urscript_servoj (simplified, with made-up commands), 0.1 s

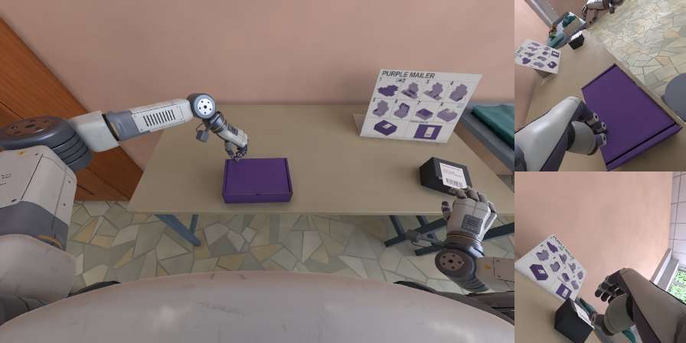R joints -5 98 -67 115 -53 -92 149, 363 -597 921, 68 -53 -50, 49 -18 85, 26, tips 15 26 124, 21 68 125, 4 68 126, -13 68 122, -27 70 109. L joints 82 35 -93 87 107 -60 -43, 540 79 906, -6 10 -99, -2 99 10, 0, tips 14 -39 124, 21 -48 125, 4 -49 125, -12 -51 121, -28 -53 110. Torso joints 699. Base. Head 0 54. Camera 123 0 1401, 58 0 -81, 0 -100 0
right: servoj([-0.0861, 1.7176, -1.1725, 2.0098, -0.9336, -1.5997, 2.5949])
right: rq_move(185)
right: set_thumb([0.015, 0.026, 0.124])
right: set_index([0.021, 0.068, 0.125])
right: set_middle([0.004, 0.068, 0.126])
right: set_ring([-0.013, 0.068, 0.122])
right: set_little([-0.027, 0.070, 0.109])
left: servoj([1.4243, 0.6100, -1.6207, 1.5211, 1.8616, -1.0398, -0.7472])
left: rq_move(255)
left: set_thumb([0.014, -0.039, 0.124])
left: set_index([0.021, -0.048, 0.125])
left: set_middle([0.004, -0.049, 0.125])
left: set_ring([-0.012, -0.051, 0.121])
left: set_little([-0.028, -0.053, 0.110])
set_torso([0.699])
set_base([0.000, 0.000, 0.0000])
set_head([-0.0002, 0.9479])

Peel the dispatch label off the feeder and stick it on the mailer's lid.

right: servoj([-0.0684, 1.6685, -1.1707, 1.8537, -0.8727, -1.5943, 2.6797])
right: set_thumb([0.015, 0.026, 0.125])
right: set_index([0.021, 0.068, 0.126])
right: set_ring([-0.013, 0.069, 0.122])
left: set_thumb([0.015, -0.043, 0.123])
left: set_index([0.021, -0.049, 0.125])
left: set_middle([0.004, -0.050, 0.125])
set_head([-0.0026, 0.9469])
